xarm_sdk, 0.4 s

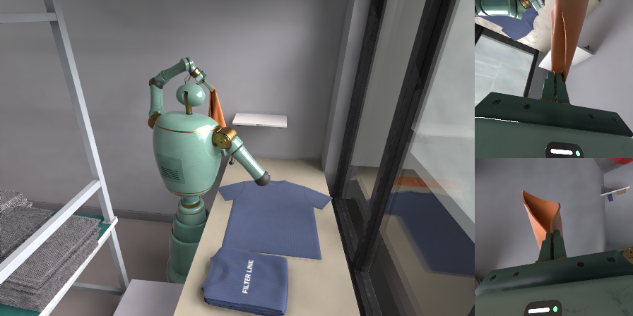R 324 -23 1008, 26 94 -23, -96 26 0, 3. L 358 41 1419, 39 -55 -74, 81 59 -1, 3. Base. Camera -1191 -948 1877, 79 40 -47, 46 -89 1
right.set_servo_cartesian([324.1, -22.6, 1008.0, 179.3, 76.4, -105.9])
right.set_gripper_position(21)
left.set_servo_cartesian([357.9, 40.8, 1418.7, -179.6, 42.1, 126.2])
left.set_gripper_position(21)
base.move(0.0, 0.0, 0.0)

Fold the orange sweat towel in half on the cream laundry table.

right.set_servo_cartesian([330.3, -28.9, 1011.5, 183.1, 75.0, -102.0])
right.set_gripper_position(0)
left.set_servo_cartesian([358.2, 38.0, 1418.0, -180.5, 41.5, 125.8])
left.set_gripper_position(3)
base.move(-0.1, -0.1, 0.0)
